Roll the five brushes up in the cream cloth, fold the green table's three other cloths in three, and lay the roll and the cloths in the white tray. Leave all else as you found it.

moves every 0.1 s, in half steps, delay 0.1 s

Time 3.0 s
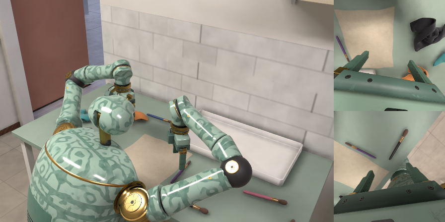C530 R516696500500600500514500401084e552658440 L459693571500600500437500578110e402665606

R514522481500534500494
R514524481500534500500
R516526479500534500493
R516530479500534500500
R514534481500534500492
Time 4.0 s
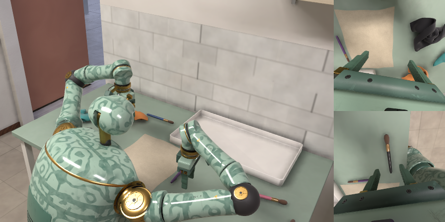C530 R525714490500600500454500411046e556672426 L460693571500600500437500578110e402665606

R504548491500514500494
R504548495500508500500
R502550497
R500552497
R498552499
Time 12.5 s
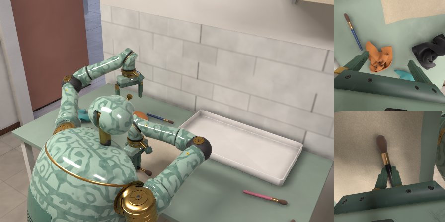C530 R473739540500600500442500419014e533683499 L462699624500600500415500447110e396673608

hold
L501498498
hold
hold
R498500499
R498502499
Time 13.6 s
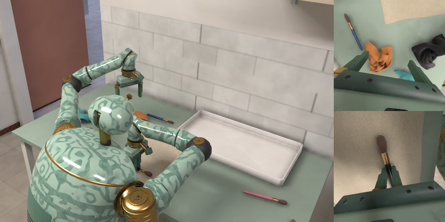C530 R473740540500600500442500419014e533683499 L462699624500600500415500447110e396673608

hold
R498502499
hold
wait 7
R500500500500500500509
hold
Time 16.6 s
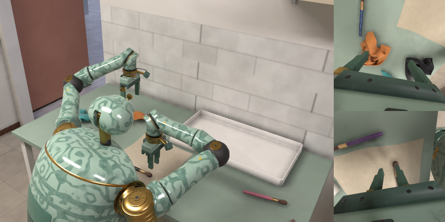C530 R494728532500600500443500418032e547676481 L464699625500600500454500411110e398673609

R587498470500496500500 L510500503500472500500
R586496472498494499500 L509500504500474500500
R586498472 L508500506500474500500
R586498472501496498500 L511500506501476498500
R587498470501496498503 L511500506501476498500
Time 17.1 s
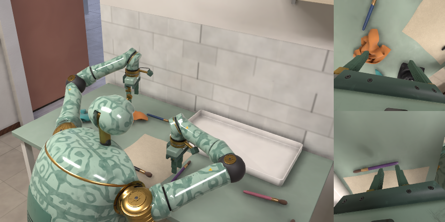C530 R518728525499600500447500415032e555675462 L466700626500600500479500402110e401672609

R587498470498494499500 L509502504500476500500
R586498472498494499500 L509502504500476500500e511492498
R586498472 L508500506500478500500
R586496472501496498500 L509498504502478501500
R588496473501494498500 L509502504500476500500
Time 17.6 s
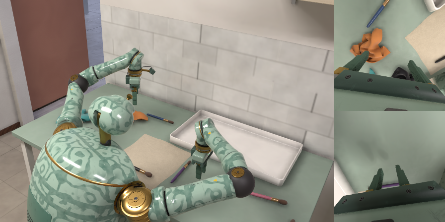C530 R543728517499600500451500413035e558675446 L469700628500600500502500400110e404672609

R588500473 L511502506501476498500
R586500472498496499500 L510500507501478498500
R586498472498496499503 L509500504500478500500
R587498470501496498500 L509500504500476500500
R586498472501496498500 L509502504502474501500
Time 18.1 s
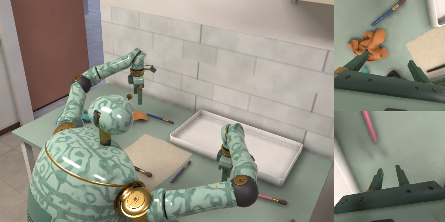C530 R567727510500600500455500411035e559675437 L472701630500600500524500403110e407672609

R586498472500496500500 L509500504502474501500
R586498472498496499500 L508500506500474500500e510496497
R580500473500496497500 L506500505500472500500e505494496
R571500475 L505500504500470500500
R557502480500498500503 L504500501500470500500
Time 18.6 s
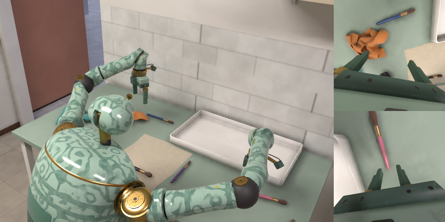C530 R591727502500600500459500409038e559676436 L475701631500600500548500412110e410672609

R541506486 L503498500501472498500
R528528489 L498498499501474498500
R520548490500500497500 L498498499500474500500
R513550492 L498500499500480500500
R507536498e501512498 L498500499500488500500e498492499
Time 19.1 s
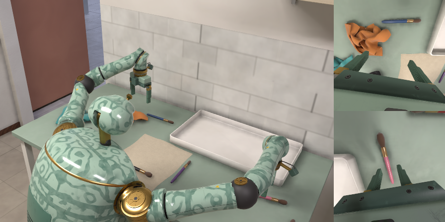C530 R602733498499600500460500409041e560679438 L476701632500600500569500428110e411673609

R501516498e503512500 L498498499500494500500
hold
hold
hold
hold
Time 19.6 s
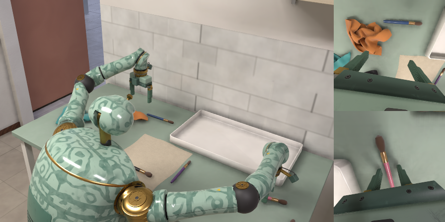C530 R603739497500600500460500409041e560682438 L476702632500600500574500432110e411672609

hold
R500502500
R498504499
R498506499
R498508499
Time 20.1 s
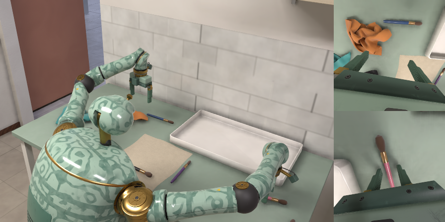C530 R603739497500600500460500409041e560682438 L476702632500600500573500432110e411672609

R500508500
R500508500
R498508499
R498498499
hold
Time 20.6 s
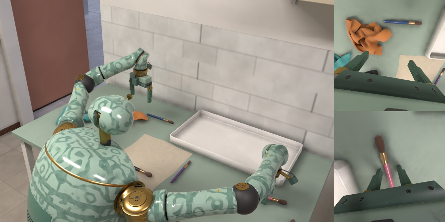C530 R603741497500600500460500409041e560683438 L476701632500600500573500432110e411672609

hold
hold
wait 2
R498496499
hold
R498496499
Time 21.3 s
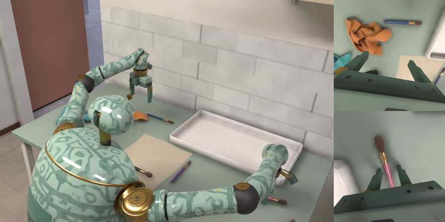C530 R603741497500600500460500409041e560683438 L476702632500600500573500432110e411672609

hold
hold
R500498500500500500496
hold
R498500499500500500496
hold
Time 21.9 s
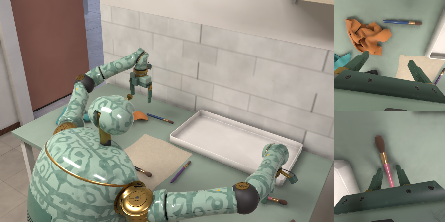C530 R603740497500600500460500409034e560683438 L476702632500600500573500432110e411672609

R498498499500500500496
hold
R500498500500500500496
hold
R498498499500500500496
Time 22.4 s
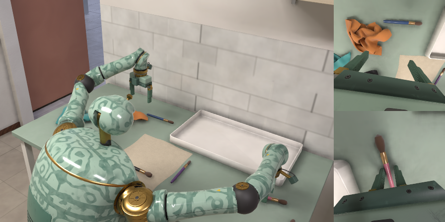C530 R603740497500600500460500409026e560683438 L476702632500600500573500432110e411672609

hold
R498498499501500498496
hold
R500500500500500500496
hold
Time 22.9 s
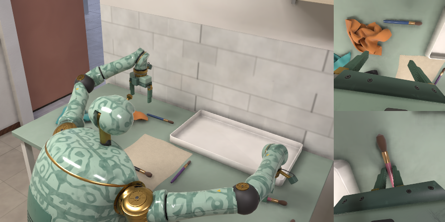C530 R603740497500600500460500409014e560683438 L476702632500600500573500432110e411672609

R498500499500500500496
hold
hold
hold
R494478501 L498498499500494500500
R486456502 L498498499500486500500
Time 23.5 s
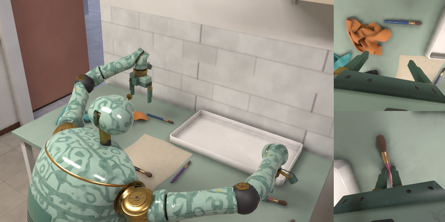C530 R603740497500600500460500409013e560683438 L476702632500600500573500432110e411672609

R475442506 L498498499500478500500
R466440509 L498498499500470500494
R455460514 L502500501500468500500
R445486517 L503502502500468500489
R436498519499502502500 L506504502502466501500
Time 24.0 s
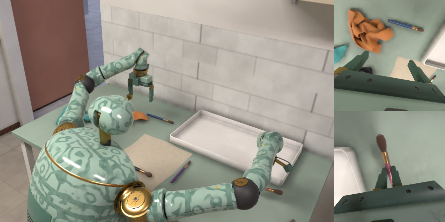C530 R595728500501600500460500409013e559677436 L476702632500600500587500450110e411672609

R432498521 L508502503502466501489e507496500
R426498525502502501500 L511502506500466500500
R422498527502504501500 L512504507501466498496
R421498529 L514508508501466498500
R418498529499504502500 L514508508500466500495
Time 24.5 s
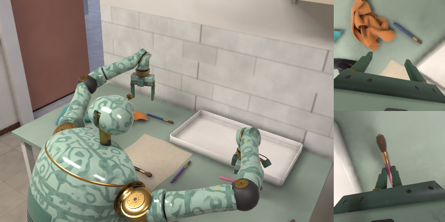C530 R577728506501600500457500410013e559676435 L479703633500600500598500480090e414673609

R418498529500506500500 L514508508500466500500
R416498529 L517508508500466500496
R416498529502504501500 L518510509500468500500
R414498531500506503500 L517510510502468501496
R416498532 L517512510502466501500
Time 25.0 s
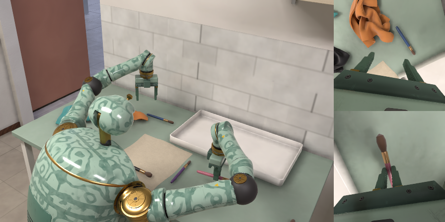C530 R554728514501600500454500411013e559676441 L483706636500600499599500513081e420675609

R415498534500504500500 L518512509501466498495
R413498533500506500500 L520512510501468498500
R414498531 L519512512500470500496
R414500531502504501500 L520514510500470500500
R416500532502506501500 L517514510503470500495e521502496
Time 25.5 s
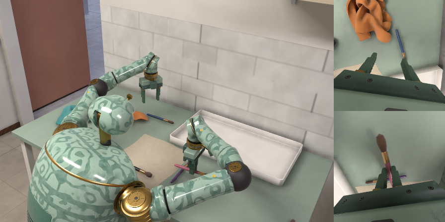C530 R530728523501600500450500414013e557675455 L489709639500600500590500543068e427677608

R415498534500506500500 L517514510503470500500
R415498534500504500500 L520514510500470500495
R416498535502504501500 L520518510500470500500
R418498533502506501500 L520520510501472498494
R415498534 L517522510501474498500
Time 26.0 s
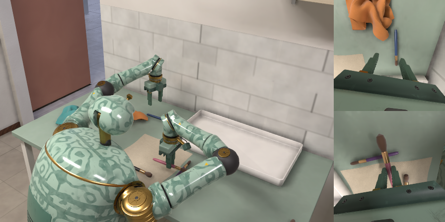C530 R507728532501600500445500416013e551675474 L494714642500600500574500567058e434679606

R416498535500504500500 L517522510500476500493
R425498534502504501500 L516524509502478501500
R436498529502504501500 L512526507503482500495
R449500525 L509528502501488498500
R462502521 L503528502500494500500
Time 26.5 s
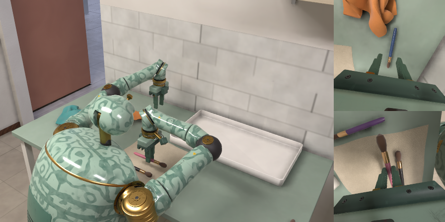C530 R486728541500600500442500419013e539675491 L499721644500600500558500581040e441683604

R474514515 L502532501
R480526513 L501538498
R484540511 L498544499
R487548508 L498544499
R492540504 L498534499
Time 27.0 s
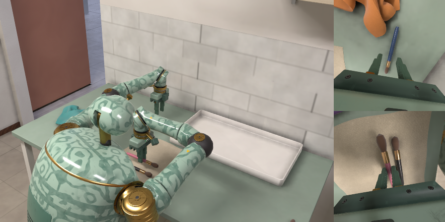C530 R479734546500600500442500419013e533678498 L500731645500600500556500583040e440689605

R496526502 L498524499
R498512499e499518504
R498504499e502512501 L500502500
hold
hold
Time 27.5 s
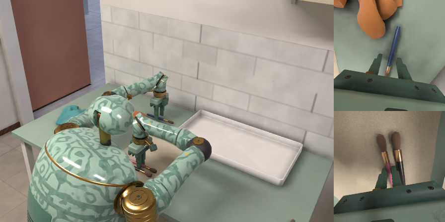C530 R478740547500600500442500419013e533683499 L500737645500600500556500583040e439692606

hold
hold
R500498497500500500510
R498498499500500500508
hold
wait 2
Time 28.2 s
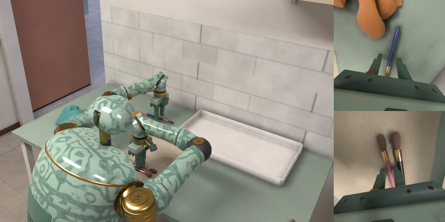C530 R477740547500600500442500419021e533683499 L500737645500600500556500583040e439692606

hold
R501480498
R501460498
R501448498500502500500
R508446493500504500505
R532452477500512500500
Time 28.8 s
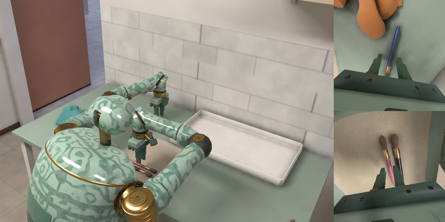C530 R478732546500600500441500419025e533679498 L500737645500600500556500583040e439692606

R559464461498522499504
R572476454498526499500 L500498497
R575484449500526500500
R576492445500526500500
R576498445498526499500
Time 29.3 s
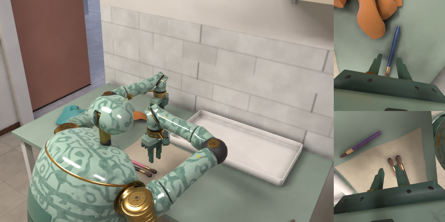C530 R495724536500600501426500433030e544674484 L500738645500600500556500583040e439692606

R575500443498526499500
R575500443498526499500
R576500442498526499500e533514420
R576500442498526499503e528514416
R575502443498526499500
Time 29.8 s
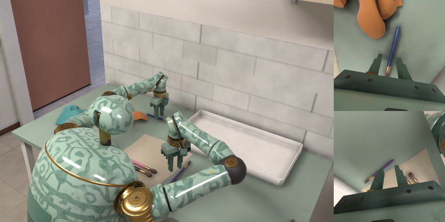C530 R516724521500600501412500453033e556676462 L500737645500600500556500583040e439692606

R575502443498526499500
R573500442500526500500
R573500442500526500500
R573502442498528499500
R575502443498528499500
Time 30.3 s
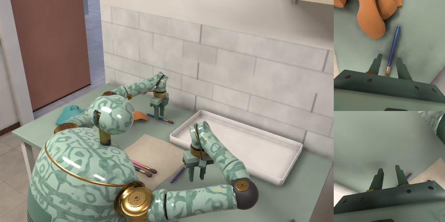C530 R537724505500600501403500476033e559679438 L500737645500600500556500583040e439692606

R575500443498526499500
R572500444498526499500
R573502442498528499500
R573502442498528499503
R575502443498528499500
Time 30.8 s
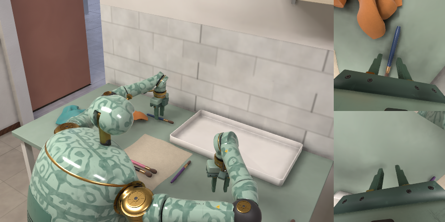C530 R557725490500600500400500502033e557681419 L500737645500600500556500583040e439692606

R575500443498528499500
R575502443498528499500
R575502443500526500500
R573502442500526497500
R573502442500528497500
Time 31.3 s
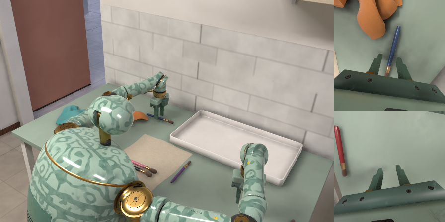C530 R578725475499600500404499528036e553684408 L500737645500600500556500583040e439692606

R573504442498528499500
R575504443498526499503
R572504447498524499500
R567504447500524497500
R559506454500522497500
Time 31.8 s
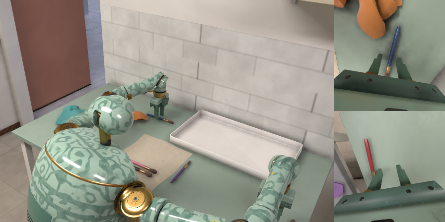C530 R598726460499600500414499550039e552685404 L500737645500600500556500583040e439692606

R552506461498518499500
R536506472498512499500
R523508482500508497500
R513514490
R505520496
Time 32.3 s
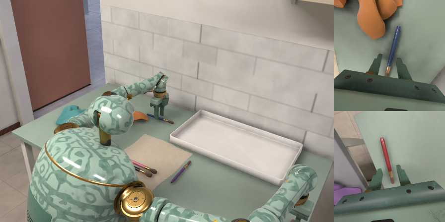C530 R608729451500600500421500561039e553686406 L500737645500600500556500583040e439692606

R500536500
R498548499
R498542499
R498528499
R498512499500502500500
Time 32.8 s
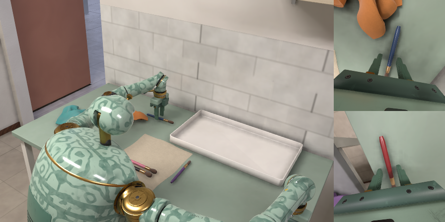C530 R609739451500600500421500561039e552689405 L500737645500600500556500583040e439692606

hold
hold
hold
L498502499
L500506500
L500508500
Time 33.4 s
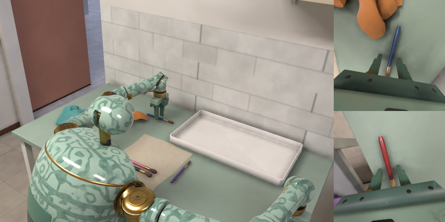C530 R609740451500600500421500562039e552690405 L500738645500600500556500583040e439692606

L498508499
L498508499
L500506500
L500506500
L498508499
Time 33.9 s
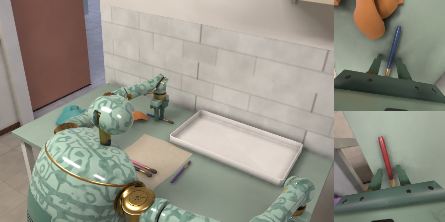C530 R609740451500600500421500562039e552690405 L500740645500600500556500583040e439694606

L498508499
L498508499
L498498499
hold
hold
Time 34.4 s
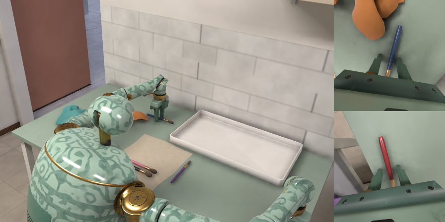C530 R609740451500600500421500562039e552690405 L500741645500600500556500583040e439694606

hold
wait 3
L500496500
L500494500
L498496499
hold
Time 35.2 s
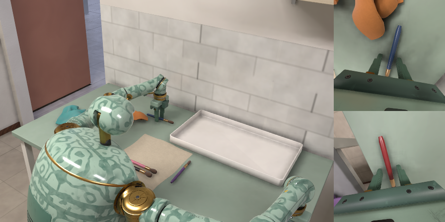C530 R609740451500600500421500562039e552690405 L500741645500600500556500583040e439694606

hold
R498498499500500500496 L498498499500500500496
hold
R498498499500500500496 L500498500500500500496
hold
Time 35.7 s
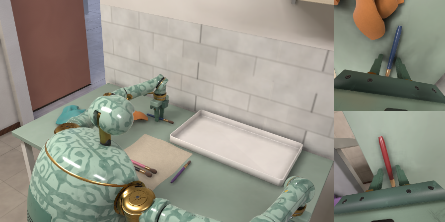C530 R609740451500600500421500562035e552690404 L500741645500600500556500583036e439694606

R500500500500500500496 L498500499500500500496
hold
R498498499500500500496 L498498499500500500496
R498498499 L500498500
R498498499500500500496 L500498500501500498496
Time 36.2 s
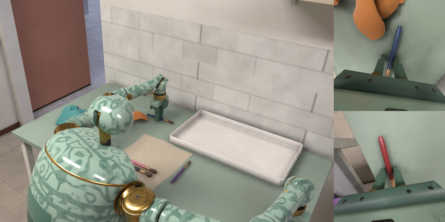C530 R609740451500600500421500562023e552690405 L500741645500600500556500583024e439694606

hold
R500498500500500500496 L498498499500500500496
hold
R498500499500500500496 L498498499500500500496
hold
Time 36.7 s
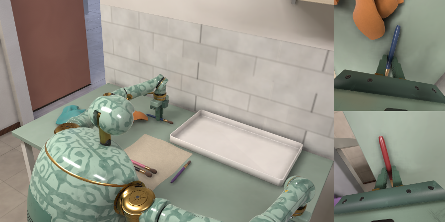C530 R609740451500600500422500562015e553690405 L500741645500600500556500583016e439694606

R498498499501500498497 L498498499500500500497
L500500500
R500500500500500500497 L500498500500500500497
R500500500500500500497
R500500500500500500497 L498498499500500500497
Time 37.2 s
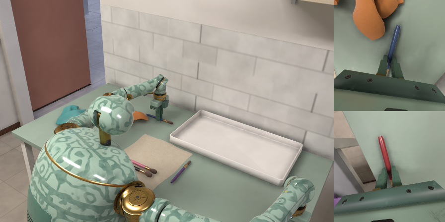C530 R609740451500600500422500562013e552690405 L500741645500600500556500583012e439694606

R498498499500500500506
hold
hold
hold
R492480504500498500500 L500478497
R483460510500494500500 L501454496
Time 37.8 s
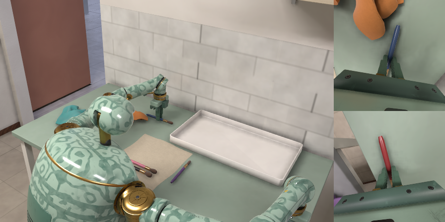C530 R608740451500600500421500562013e552690405 L500740645500600500556500583012e439694606

R474444515501490498500 L500432493
R463440522502488501500 L498424489
R449458532500482500500 L492442487
R437482541500478500500 L486472485
R428496549500476503500 L482486481
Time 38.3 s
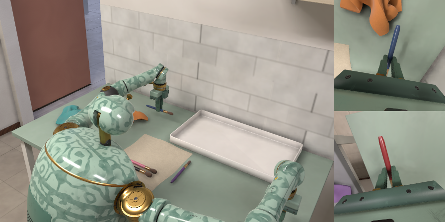C530 R598728458501600500414501551013e551686403 L499725642500600500556500583012e438685605

R423498553500474503500 L478486479
R422498551500472500500 L475486476
R421498553500472500500 L475488474
R422498554500472503500 L475490474
R423498553500472503500 L474492475
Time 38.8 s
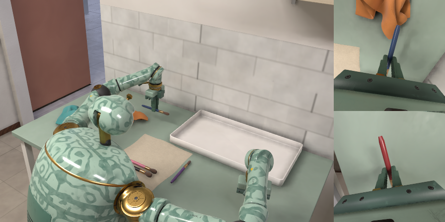C530 R578727472501600500404501528013e552686404 L493722636500600501556499583012e428685609

R422500554502470501500 L472492474
R421498553502470501500 L472492471
R421498553502472501500e514486541 L472492471
R423498553502472501500 L472492471
R423498553500470503500 L472494471498502499500
